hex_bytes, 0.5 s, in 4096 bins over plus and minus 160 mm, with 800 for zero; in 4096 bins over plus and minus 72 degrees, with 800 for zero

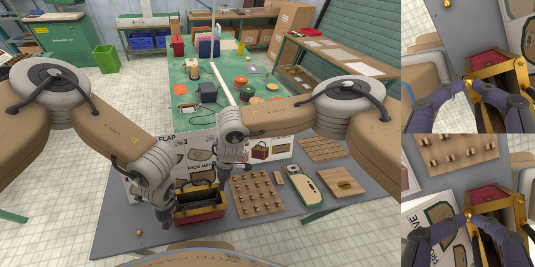R 77 565 256, 0 100 0, -13 0 -99, 4, tips 0 -10 143, 0 11 145. L -98 567 141, 0 100 0, 13 0 99, 8, tips 0 13 145, 0 -12 146. Base. Head 0 48. Camera 731, 0 74 67, 100 0 0

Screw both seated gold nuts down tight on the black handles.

7F98027F97FD806C09FFF8007628488008DE8778067FD7FC807802C12FFF8008438308007B4847800800800800800
